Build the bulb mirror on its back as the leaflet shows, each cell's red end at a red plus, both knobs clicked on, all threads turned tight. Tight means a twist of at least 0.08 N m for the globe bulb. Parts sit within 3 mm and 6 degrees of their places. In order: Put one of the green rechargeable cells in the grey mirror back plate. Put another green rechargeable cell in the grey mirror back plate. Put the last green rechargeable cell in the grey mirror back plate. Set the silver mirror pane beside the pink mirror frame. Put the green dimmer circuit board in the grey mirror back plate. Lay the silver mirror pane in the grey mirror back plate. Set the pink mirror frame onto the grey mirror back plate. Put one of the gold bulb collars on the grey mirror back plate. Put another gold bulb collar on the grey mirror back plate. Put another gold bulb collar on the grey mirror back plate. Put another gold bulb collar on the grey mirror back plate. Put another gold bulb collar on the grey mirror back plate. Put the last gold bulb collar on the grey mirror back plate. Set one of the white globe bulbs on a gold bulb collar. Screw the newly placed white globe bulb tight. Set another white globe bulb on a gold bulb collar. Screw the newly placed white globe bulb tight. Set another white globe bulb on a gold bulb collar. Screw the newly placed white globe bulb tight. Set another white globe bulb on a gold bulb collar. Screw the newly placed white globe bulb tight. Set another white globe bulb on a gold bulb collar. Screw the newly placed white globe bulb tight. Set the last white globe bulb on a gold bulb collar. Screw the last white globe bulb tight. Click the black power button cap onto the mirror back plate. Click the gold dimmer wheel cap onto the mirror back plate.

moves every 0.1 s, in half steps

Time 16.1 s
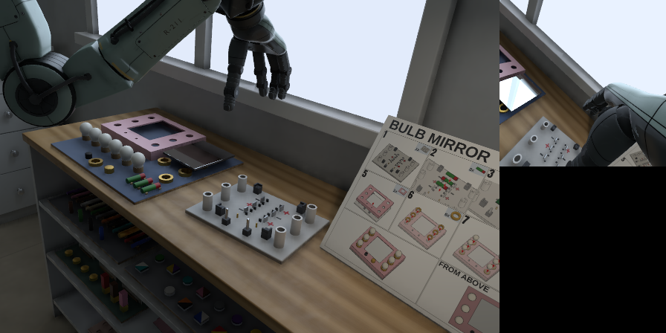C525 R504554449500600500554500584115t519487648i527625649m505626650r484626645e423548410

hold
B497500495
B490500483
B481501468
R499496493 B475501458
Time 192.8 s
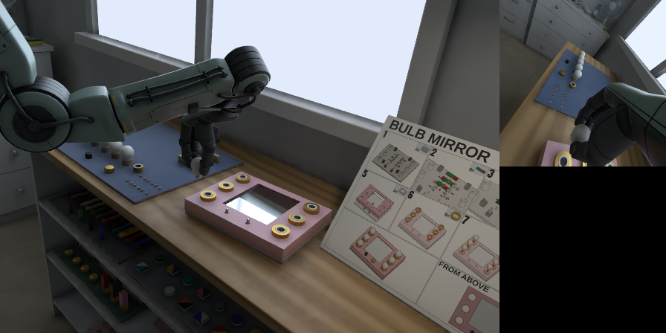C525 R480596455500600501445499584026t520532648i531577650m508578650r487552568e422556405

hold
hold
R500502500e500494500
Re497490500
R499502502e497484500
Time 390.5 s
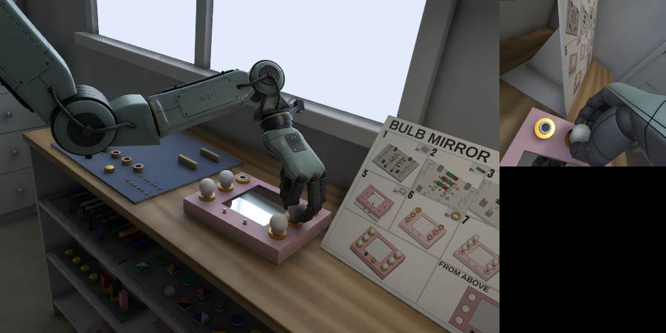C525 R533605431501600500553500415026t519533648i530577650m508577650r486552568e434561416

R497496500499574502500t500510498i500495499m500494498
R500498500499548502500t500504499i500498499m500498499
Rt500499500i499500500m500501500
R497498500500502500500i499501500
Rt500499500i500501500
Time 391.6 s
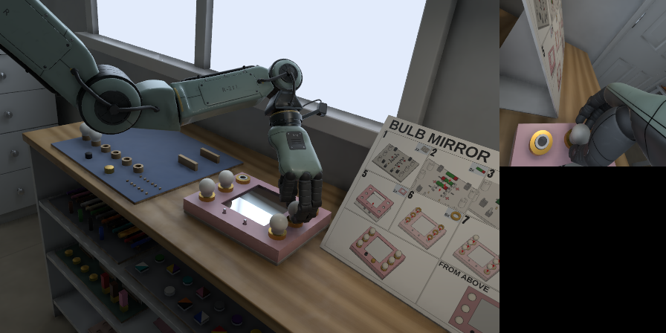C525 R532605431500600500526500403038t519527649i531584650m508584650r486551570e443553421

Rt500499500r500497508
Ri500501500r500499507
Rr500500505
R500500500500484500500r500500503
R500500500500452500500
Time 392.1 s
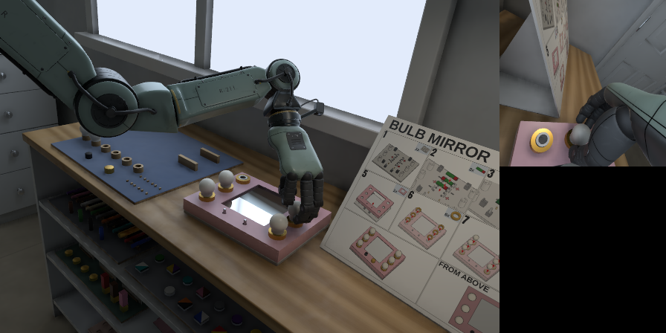C525 R533605431500600500536500407040t519526649i531585650m508585650r486549579e442554421

R498500499500430500500
R498500499500422500500r500500501
R498500499500422500500
R500500500500424500500
R500500500501428498500
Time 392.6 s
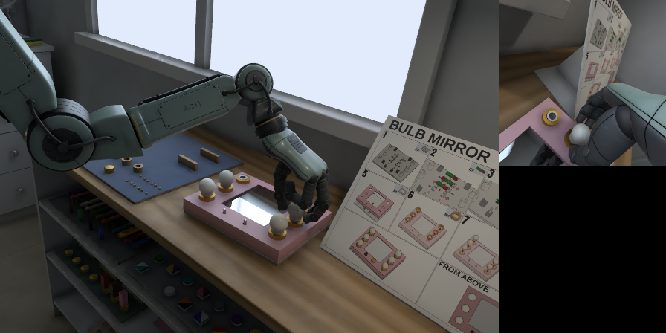C525 R533605431499600499589500455040t519526649i531585650m508585650r486549580e427566410

R500500500501432498500
R498500499501434498500
R498500499503434500500
R501500498502434501500
R501500498500434500500
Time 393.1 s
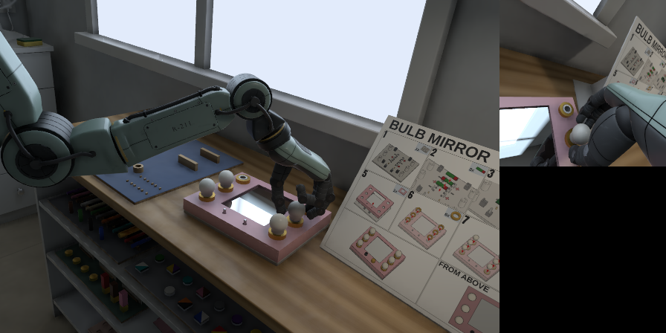C525 R532605431500600499598500517040t519526649i531585650m508585650r486549580e423570402

R500500500503436500500
R500500500503436500500
R501500498502436501500
R501500498502434501500
R500500500502432501500
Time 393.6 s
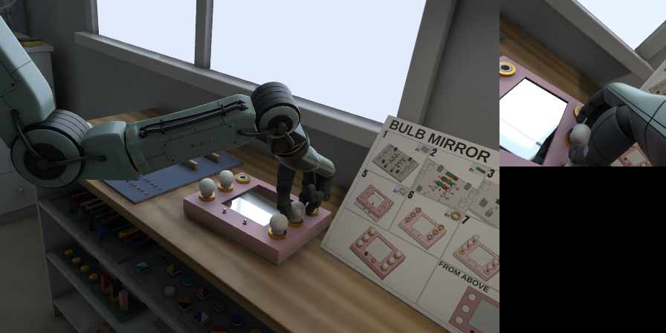C525 R532605431501600499569500572040t519526649i531585650m508585650r486549580e430567397

R500500500502430501500
R500500500502428501500
R500498500500426503500
R501498498500424503500
R501498498502428501500
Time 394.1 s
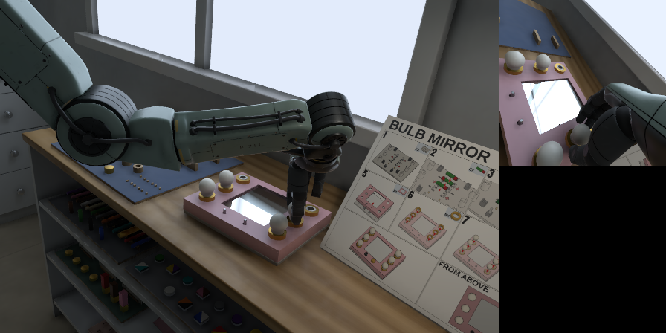C525 R533605431501600499506501600040t519526649i531585650m508585650r486549580e448555395

R500498500500438503500
R499498502499444502500
R500498500500446500500
R500498500499456502500
R500498500499478502500
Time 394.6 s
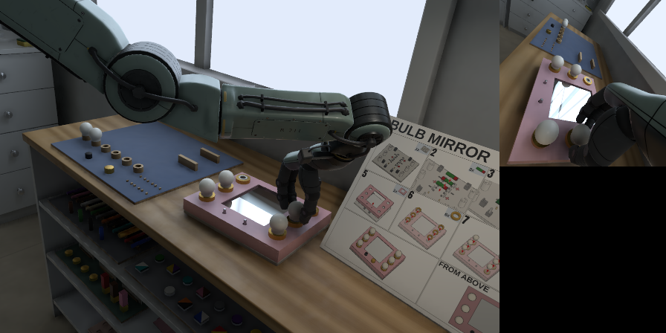C525 R533605431500600499458501591040t519526649i531585650m508585650r486549580e464538398

R500498500
R500498500500500500500
R500498500t500503500i500498500m500497500
Rt500505500i500495500m500495500
Rm500495500
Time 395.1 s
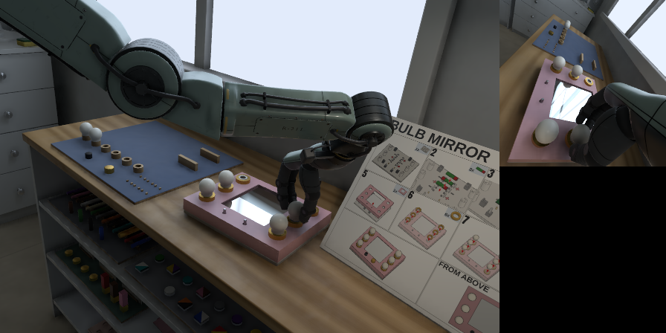C525 R533605431500600499458501591033t519530649i531582650m508582650r486549580e465537398

Rt500504500i500495500m500494500
Rt500499500i500495500m500495500
Ri500495500m500494500
Ri500495500m500500499
Rt501506499i500499499m500497498r500500499
Rt501512498i499497499m500495498r500500497
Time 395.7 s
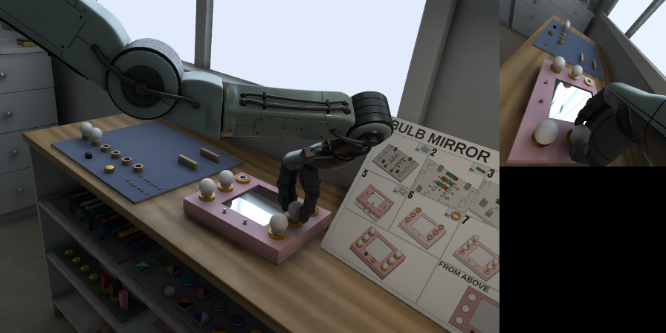C525 R532605431500600499458501591029t519529649i531577650m508578650r486549580e465537398

Rm500494498r500500496
R500500500500508500500i499496499
R500500500500530500500i499495498r500500497
R500498500500548500500r500500497
R498498499501552498500t501510498r500500497
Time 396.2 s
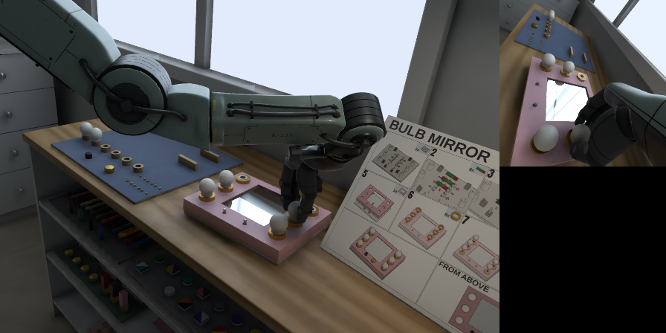C525 R533605431500600499477501597026t519532649i530577650m508577650r486549574e459545397

R498500499501556498500t501511498i500494499m500493498r500501497
R500500500500566500500t501513497r500501497
R500498500500574500500i499493498m499492497r500501497
R497498500501574498500r500501497
R497500500500572497500r500501497
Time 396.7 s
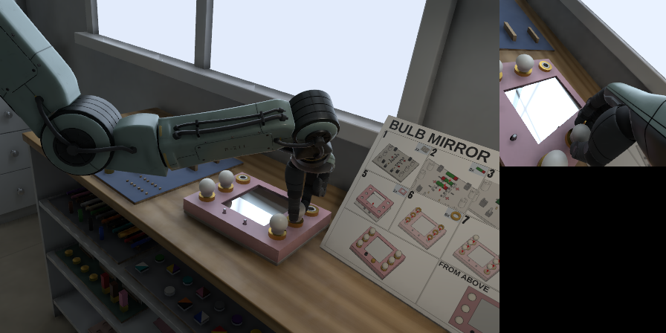C525 R533605431500600500541500591026t519532649i531577650m508577650r486550570e440561395

R500498500498570499500
R500498500500568500500
R500498500500566497500
R500498500500566497500
R499498502498564499500
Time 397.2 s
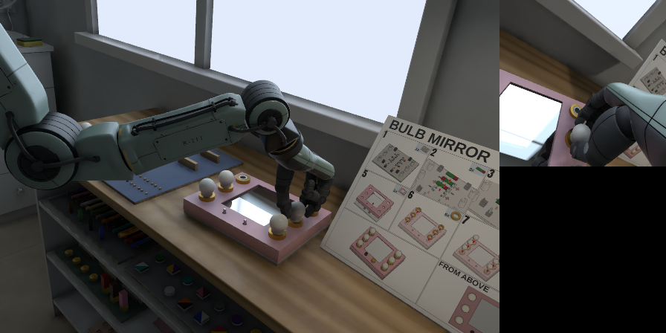C525 R533605431500600500588500547026t519532649i531577650m508577650r486551568e426569398

R499498502498564499500
R500498500498564499500
R498498499498564499500
R497498500498566499500
R500498500499566502500
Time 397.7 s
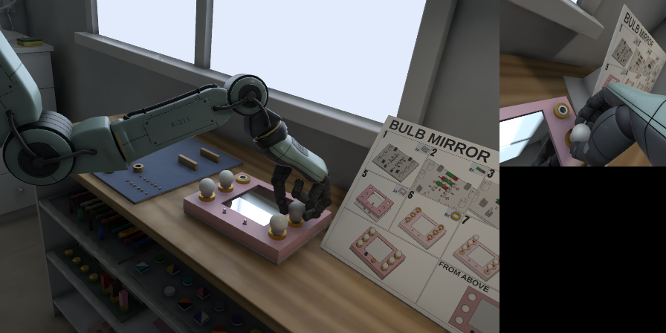C525 R533605431501600500599499486026t519533648i531577650m508577650r486551568e422570404

R500498500499566502500
R499498502498568499500
R499496502498572499500
R500496500499576502500
R500498500499578502500
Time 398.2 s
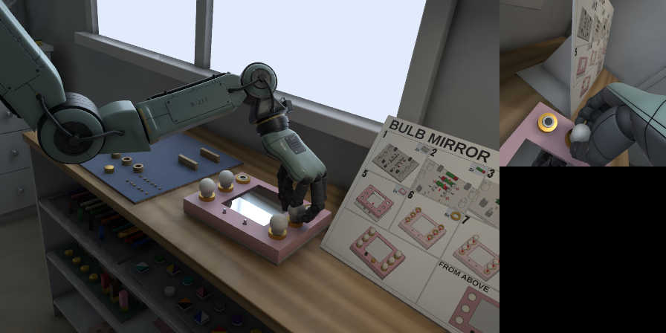C525 R533605431500600500567500426026t519532648i531577650m508577650r486551568e432563414

R499496502499578502500
R497496500500568500500t500508498i499495499m500495499r500501500
R500498500500538500500t500502500i500499500m500499500r500501500
Rt500499500i500501500m500501500r500499500
R497498500r500499500
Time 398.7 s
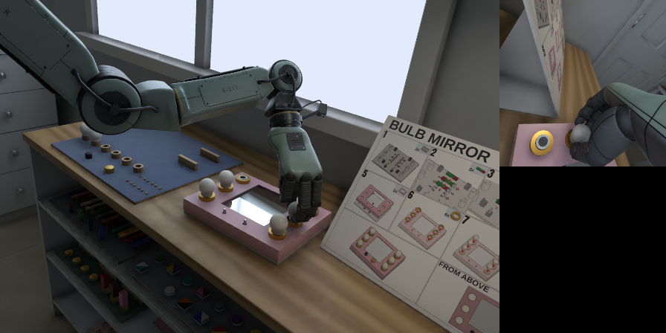C525 R533605431501600500526500403028t519531649i531578650m508578650r486551568e443553421

Rt500499500i500501500
R500500500i500501500m500501500
Rt500497500i500503500m500504500
Rt500500499i500500499m500501500
Rt500497500i500503500m500504500r500500502
